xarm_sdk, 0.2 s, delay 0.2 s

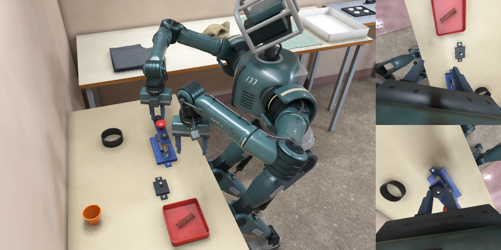R 454 -33 932, 0 0 -100, -92 39 0, 27. L 401 242 990, -1 0 -100, 92 -39 -1, 69. Base. Camera 614 945 1691, -21 -74 -63, -96 28 -1
right.set_servo_cartesian([454.2, -32.5, 931.9, 179.9, 0.3, -112.7])
right.set_gripper_position(207)
left.set_servo_cartesian([401.2, 241.8, 990.4, -179.6, -0.1, 67.0])
left.set_gripper_position(535)
base.move(0.0, 0.0, 0.0)

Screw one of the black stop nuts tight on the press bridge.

right.set_servo_cartesian([453.0, -35.2, 929.0, 180.4, -0.3, -164.8])
right.set_gripper_position(131)
left.set_servo_cartesian([401.3, 241.3, 990.5, -179.6, -0.1, 67.0])
